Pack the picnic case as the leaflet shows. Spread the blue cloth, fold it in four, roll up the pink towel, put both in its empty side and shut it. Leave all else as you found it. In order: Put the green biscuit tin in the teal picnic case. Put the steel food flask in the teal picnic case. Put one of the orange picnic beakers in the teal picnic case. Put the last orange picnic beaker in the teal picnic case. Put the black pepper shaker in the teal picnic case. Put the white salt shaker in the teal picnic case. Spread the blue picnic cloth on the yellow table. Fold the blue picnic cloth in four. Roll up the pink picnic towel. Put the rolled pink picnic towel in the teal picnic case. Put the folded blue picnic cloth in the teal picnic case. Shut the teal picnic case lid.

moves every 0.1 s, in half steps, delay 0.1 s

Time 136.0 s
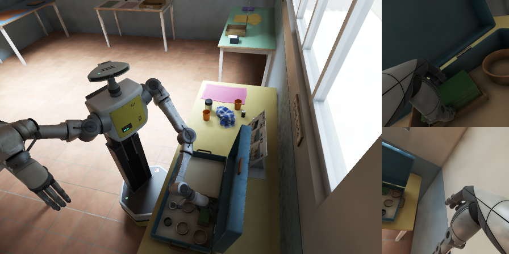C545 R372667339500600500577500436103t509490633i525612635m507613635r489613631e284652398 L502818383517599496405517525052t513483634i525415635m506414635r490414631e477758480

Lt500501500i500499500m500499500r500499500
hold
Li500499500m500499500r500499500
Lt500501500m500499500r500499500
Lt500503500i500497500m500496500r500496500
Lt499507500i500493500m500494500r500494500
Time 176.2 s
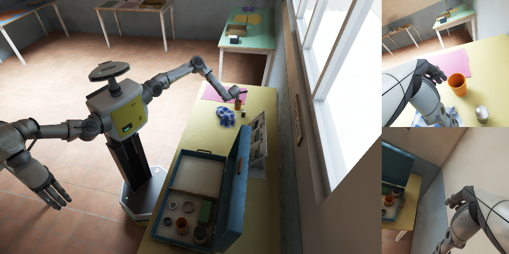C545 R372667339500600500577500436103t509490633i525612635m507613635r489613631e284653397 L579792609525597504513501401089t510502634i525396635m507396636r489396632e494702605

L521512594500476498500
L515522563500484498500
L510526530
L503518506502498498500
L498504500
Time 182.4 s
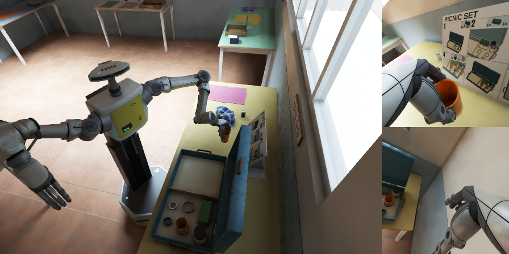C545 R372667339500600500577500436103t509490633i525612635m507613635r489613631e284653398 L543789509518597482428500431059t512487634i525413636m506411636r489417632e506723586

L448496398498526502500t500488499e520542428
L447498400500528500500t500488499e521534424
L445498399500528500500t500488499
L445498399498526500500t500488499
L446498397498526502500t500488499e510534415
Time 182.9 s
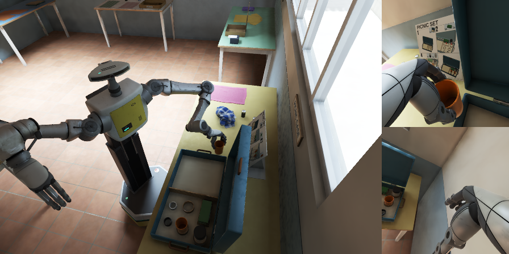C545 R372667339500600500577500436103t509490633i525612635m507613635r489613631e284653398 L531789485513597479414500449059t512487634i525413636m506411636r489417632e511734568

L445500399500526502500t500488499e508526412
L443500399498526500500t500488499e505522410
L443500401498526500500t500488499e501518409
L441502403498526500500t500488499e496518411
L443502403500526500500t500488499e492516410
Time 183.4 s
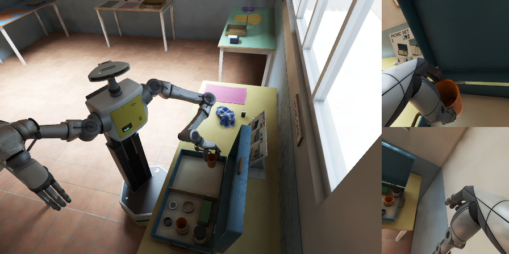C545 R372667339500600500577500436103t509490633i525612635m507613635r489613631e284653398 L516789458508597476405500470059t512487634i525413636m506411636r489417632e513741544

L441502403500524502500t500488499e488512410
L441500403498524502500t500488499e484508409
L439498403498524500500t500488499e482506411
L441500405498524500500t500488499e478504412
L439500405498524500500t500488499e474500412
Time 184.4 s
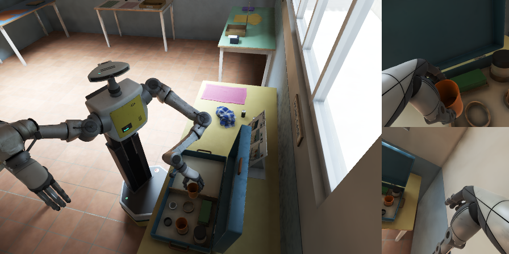C545 R372667339500600500577500436103t509490633i525612635m507613635r489613631e284652398 L484792403496597475401500515059t512487634i525413636m506411636r489417632e502744499

L469542459498514502500t500488499e472516470
L488534484498506502500t500488499
L498520502t500488499
L501508506t500488499
L501500504t500488499
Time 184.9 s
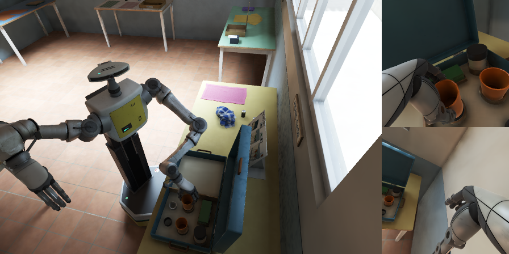C545 R372667339500600500577500436103t509490633i525612635m507613635r489613631e284652398 L477801392493597476403499525059t512487634i525413636m506411636r489417632e496747491

Lt500488499
Lt500488499
Lt500488499
L501496506t500488499
Lt500488499
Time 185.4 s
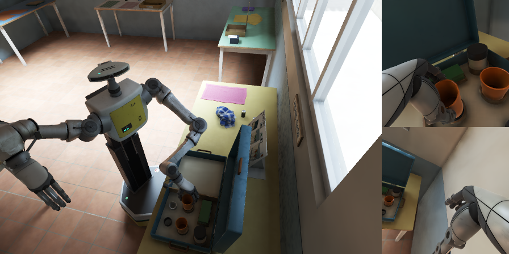C545 R372667339500600500577500436103t509490633i525612635m507613635r489613631e284652398 L477802393493597475403500525059t512487634i525413636m506411636r489417632e495747491

Lt500488499
Lt500488499
Lt500488499
Lt500488499
L500500502t500488499
L502504502t500488499
L502508502t500488499
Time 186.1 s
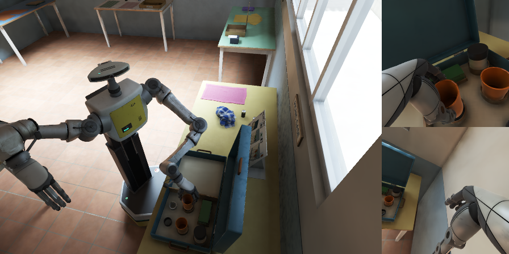C545 R372667339500600500577500436103t509490633i525612635m507613635r489613631e284652398 L477802393493597475403500525059t512487634i525413636m506411636r489417632e496747492

L500508502t500488499
L498508502t500488499
L500508502t500488499
L499508504t500488499
L499508504t500488499
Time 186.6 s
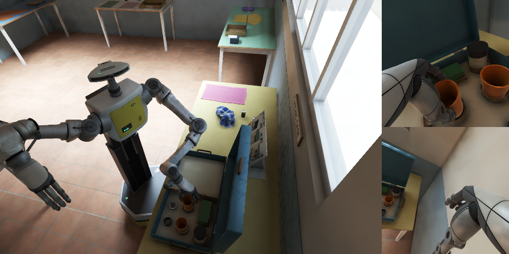C545 R372667339500600500577500436103t509490633i525612635m507613635r489613631e284652398 L477804393493597475403499525059t512487634i525413636m506411636r489417632e495748492

L499510504t500488499
L500510502t500488499
L500508502t500488499
L500508502t500488499
L499508504t500488499
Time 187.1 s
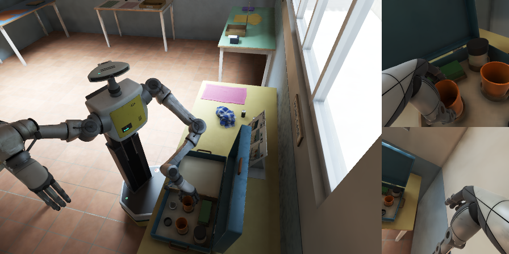C545 R372667339500600500577500436103t509490633i525612635m507613635r489613631e284652398 L477807393493597475403499524059t512487634i525413636m506411636r489417632e494750492

L499508504t500488499
L499508504t500488499
L500510502t500488499e499498496
L500506502t500488499
Lt500488499i500507499
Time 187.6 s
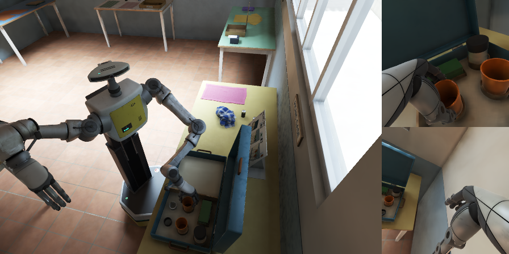C545 R372667339500600500577500436103t509490633i525612635m507613635r489613631e284652398 L477810393493597475403500525059t512487634i525413636m506411635r489418632e493751492

Lt500488499
L500502502t500488499
Lt500488499i499507499
L500498502t500488499
Lt500488499
Lt500488499
Lt500488499
Lt500488499
Lt500487499
Lt500488499
Lt500488499
Lt500491500i499505500m500502500
Lt500497500i500501500m500501500
Lt500501500i500499500m500499500
Lr500499500
Lt500501500i500499500m500499500r500498500
Li500499500m500499500
Lt500503500i500497500m500497500r500496500
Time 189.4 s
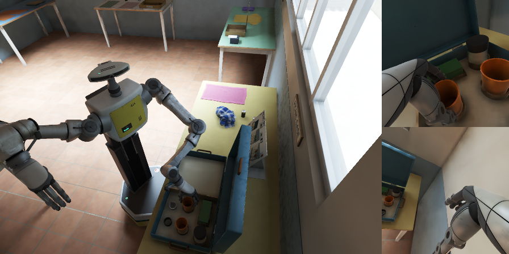C545 R372667339500600500577500436103t509490633i525612635m507613635r489613631e284653398 L477810393493597475403499525062t512489634i525412635m506410635r489417632e494750492

Lt499506500i500493500m500493500r500491500
Lt499508500i500491500m500492500r500486500
Lt499505500r500488500
hold
hold
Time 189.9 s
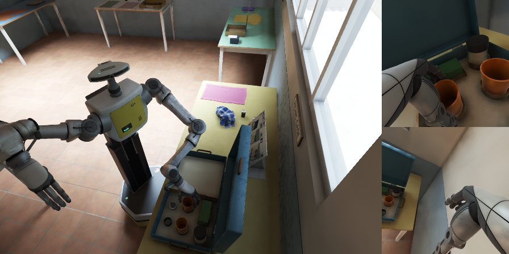C545 R372667339500600500577500436103t509490633i525612635m507613635r489613631e284653398 L477810393493597475403499525079t511497634i525402635m507401635r489401632e494750492

L499494504
L501480506
L501464508t500499500i500502500m500502500r500501499
L503442510t501495500i500506500m500506500r500504499
L507430519t501492500i500509500m500509500r500507500e523468505
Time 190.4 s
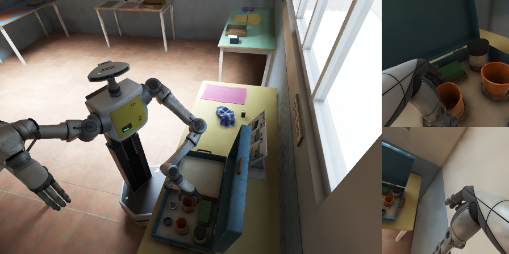C545 R372667339500600500577500436103t509490633i525612635m507613635r489613631e284653398 L477805393493597475403499525078t511497634i525403635m507402635r489401631e495749492

L526434544502496500500t502490500i500505500m500505500r500509500e537468527
L544452573504490501500t501496500i500505500m500505500r500505500e543476551
L558474591504486501500t501497500i500504500m500504500r500505500e543488571
L563490598504486501500t500499500i500501500m500501500e539492580
L565500600504486503500t500494500i499503500m500501500e536494586
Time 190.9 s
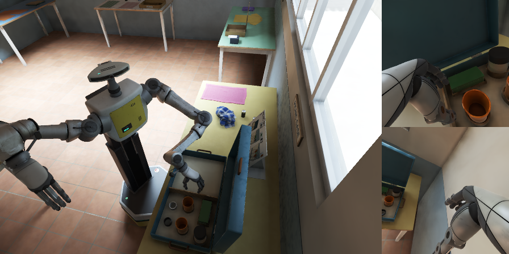C545 R372667339500600500577500436103t509490633i525612635m507613635r489613631e284653398 L485793406494597476402499519060t512488634i525412635m506411635r489410631e504743502

L563504600506486503500t500498500i500501500m500501500e532494587
L561504597506486501500t500498500i500502500m500502500e526492586
L561504597506486501500t500501500i500499500e524486588
L563502600504486501500e519484592
L563500600504486501500e518480591
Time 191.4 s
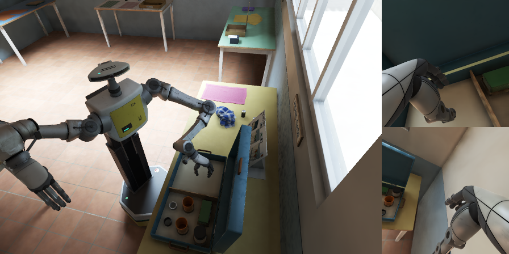C545 R372667339500600500577500436103t509490633i525612635m507613635r489613631e284652398 L501794431496598479400497507055t513484634i525414635m506413635r489412631e512741526

L561500599504486501500e513476593
L561500599504486501500e508474588
L561498599504486501500e504470587
L559498599506486501500e500468585
L559498599506484501500e497466582
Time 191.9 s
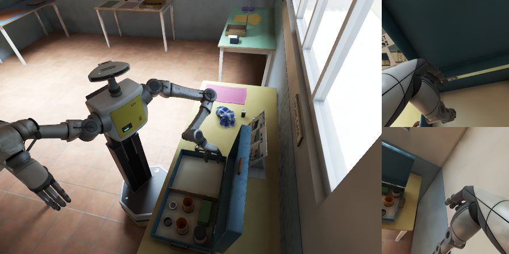C545 R372667339500600500577500436103t509490633i525612635m507613635r489613631e284653398 L518794459498598482400496493056t513485634i525413635m506413635r489412631e515735551

L559500599504484501500e493462582
L559500599504486501500e489462579
L559500599504486501500e487456575
L559500601504484501500
L559498601504484501500
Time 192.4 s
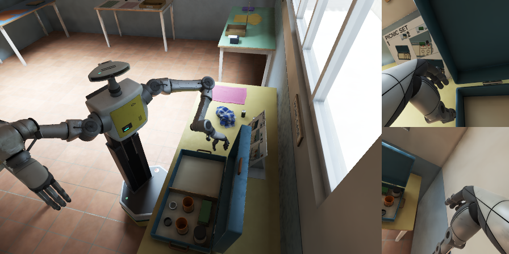C545 R372667339500600500577500436103t509490633i525612635m507613635r489613631e284653398 L534794485499599485402496479056t513485634i525413635m506413635r489412631e512725572

L557498599504486501500
L557498599504486501500
L559500599506484501500e481454546
L559498599506484499500e482452540
L557498599504486499500
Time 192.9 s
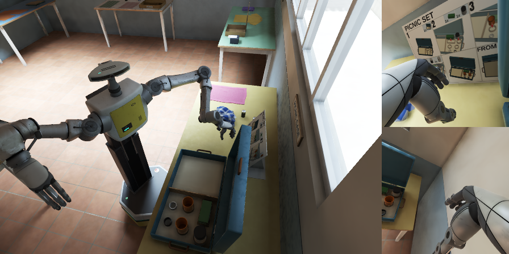C545 R372667339500600500577500436103t509490633i525612635m507613635r489613631e284653398 L549794510499599489406496466056t513485634i525413635m506413635r489412631e506713588

L557500599504486501500
L557498601504486501500
L557498601504486501500
L555498601504484501500
L555498599504484501500
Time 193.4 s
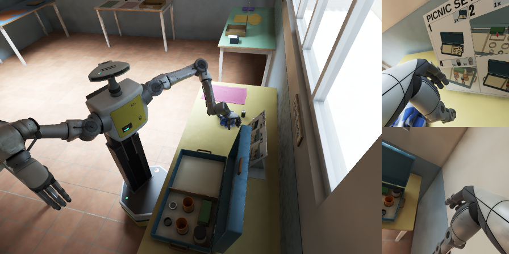C545 R372667339500600500577500436103t509490633i525612635m507613635r489613631e284653398 L564794536500600492411496455056t513485634i525413635m506413635r489412631e501703597

L553498600504484501500
L553498600506486499500
L552498602506486499500e495490505
L553498600504486501500e498490502
L551496600504486499500
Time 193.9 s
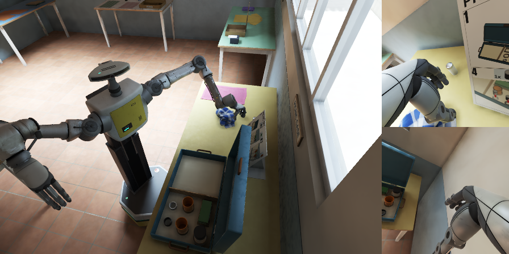C545 R372667339500600500577500436103t509490633i525612635m507613635r489613631e284653398 L578795562499600496418497443056t513485634i525413635m506413635r489412631e498699601

L548496602504486499500
L548496604504486499500
L548500604504486499500
L545510599504486499500
L540520586504486499500
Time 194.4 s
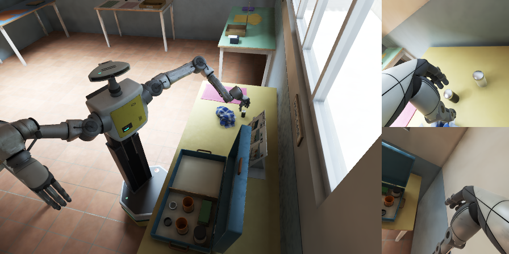C545 R372667339500600500577500436103t509490633i525612635m507613635r489613631e284653397 L591795589500600498426498433056t513485634i525413635m506413635r489412631e498700601

L526530556504490499500
L511532526
L499520506502498498500
hold
hold
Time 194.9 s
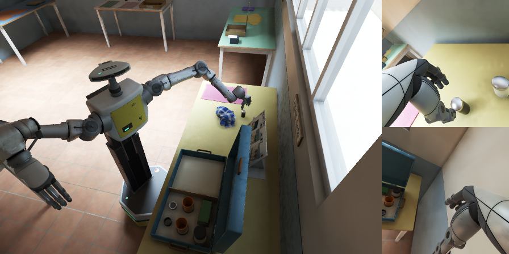C545 R372667339500600500577500436103t509490633i525612635m507613635r489613631e284653397 L596801600500600500430500429056t513485634i525413635m506413635r489412631e500708598

hold
L498498500
hold
L498498498
L496498497
hold
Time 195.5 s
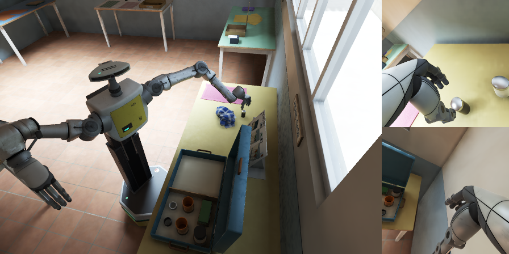C545 R372667339500600500577500436103t509490633i525612635m507613635r489613631e284653397 L596801599500600500430500429056t513485634i525413635m506413635r489412631e500708598

hold
hold
L498510500
L496522499
L496538499
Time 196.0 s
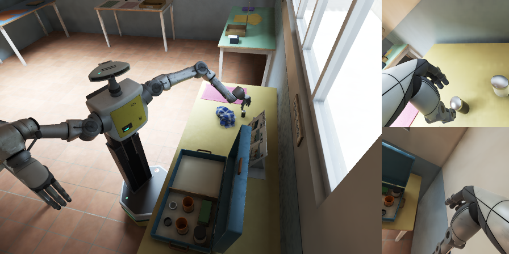C545 R372667339500600500577500436103t509490633i525612635m507613635r489613631e284653397 L596803599500600500430500429056t513485634i525413635m506413635r489412631e500709598

L496546501t500499500i500502500m500502500r500502500e508532485
L496550501t501495500i500505500m500505500r500505500e511534481
L498544500m500505500
L496534499t501496500i500505500m500504500r500505500
L498524500t500497500i500502500m500501500
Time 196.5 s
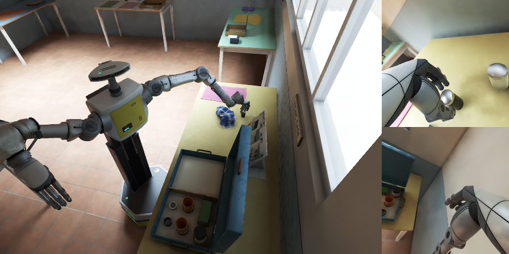C545 R372667339500600500577500436103t509490633i525612635m507613635r489613631e284653398 L596814599500600500430500429048t513481634i525417635m506418635r489416631e502716595

L498512500t500492499i500504499m500502499
Lt500501500i500501500m500501500
Lt500501500
Lt500500501i500500501m500501500r499502500
Lt501495500i500504500m500504500r499505500
Lt501492500i500508500m500508500r500508500
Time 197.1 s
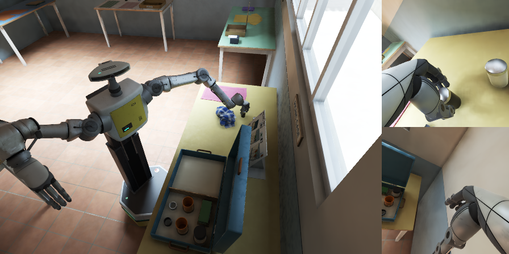C545 R372667339500600500577500436103t509490633i525612635m507613635r489613631e284653398 L596817599500600500430500429041t514478634i525420636m506420635r489420631e502719594

Lt502490500i500510500m500510500r500510500
Lt501496500i500505500m500505500r500505500
Lt500499499i500501499m500501499r500505500
Lt501493498i500503499m500502499
Lt501487497i499506499m500504499
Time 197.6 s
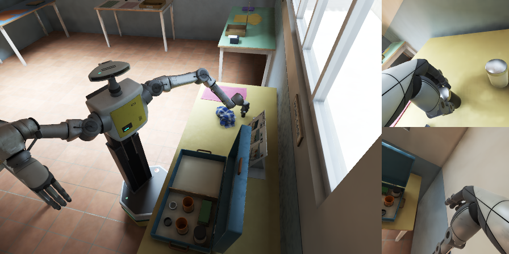C545 R372667339500600500577500436103t509490633i525612635m507613635r489613631e284653398 L596817599500600500430500429029t515473635i525428636m506427636r488431631e502719594

L498494502t501484496i499508498m500505498
L498482502t501485496
L495466495t501485497i499509498m500507498r500501500
L486448472500508500500t501488497i499507498m500506498
L475440446500518500500t501490498i499506499m500505499
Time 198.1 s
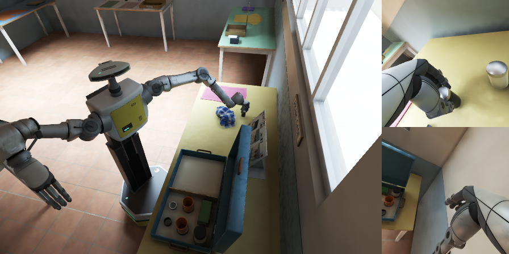C545 R372667339500600500577500436103t509490633i525612635m507613635r489613631e284653398 L595815599500600500430500429027t515471634i525429636m506426635r489433631e502717595

L462442422500526500500t501489497
L455450405500528502500t501488497i499507498m500506498
L452460396500530502500t501486497i499509498
L450468394498530502500t501486497m500507498
L446474396498530502500t501486496
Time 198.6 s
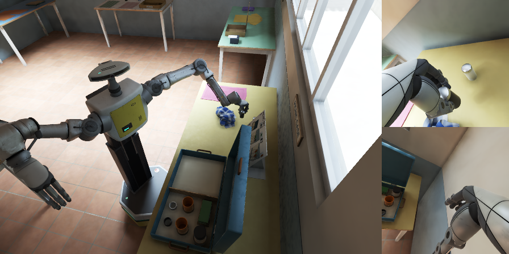C545 R372667339500600500577500436103t509490633i525612635m507613635r489613631e284653398 L587802579500600501417501445027t515471634i525429636m506426636r489434631e498704601

L442478395498528502500t501485496
L439482399498528500500t501485496i499508497e503486494
Re500500498 L436486398498530500500t501486496
L433488400500530502500t501486497
L433490400500530502500t501486496
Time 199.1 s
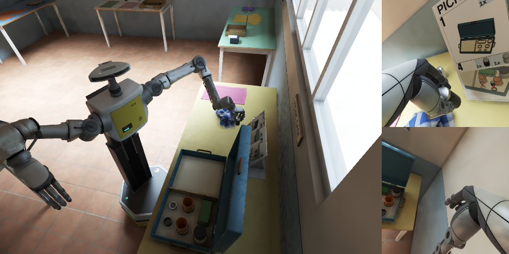C545 R372667339500600500577500436103t509490633i525612635m507613635r489613631e284653397 L573797552501600500405501468027t515471634i525429635m507427636r489434631e498699601

L431496401500530502500t501485496i499508498
L431494403498530502500t501485496
L431494403498528502500t501485496
L431494403498528502500t501486496
L428494405500530500500t501490498i499506499m500505498
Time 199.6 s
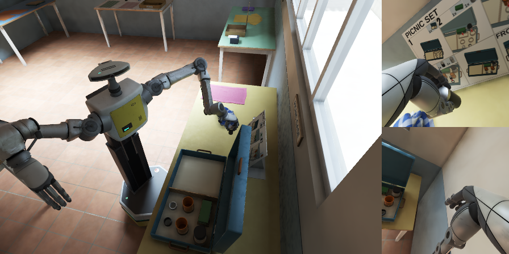C545 R372667339500600500577500436103t509490633i525612635m507613635r489613631e284653398 L557795529500600500400500491027t515471634i525429635m507427636r489434631e500703598

L428494405500530500500t501489498
L428494405500530500500t501490498e523534463
L430494405500530502500t501489497e526532455
L428496407500530502500t501489497
L428496407498530502500t501489497
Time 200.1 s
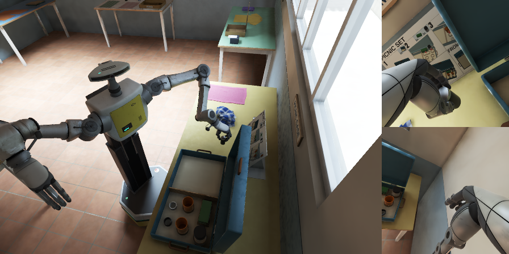C545 R372667339500600500577500436103t509490633i525612635m507613635r489613631e284653397 L538794502500600501402500520027t515471634i525429636m507427636r489434631e506712590

L428496407498530500500t501489498
L428498409500530500500t501489498e523542435
L426498407500530500500t501489498e523542424
L426498407500530502500t501489497e521538424
L426500409500530502500t501489497e517540420
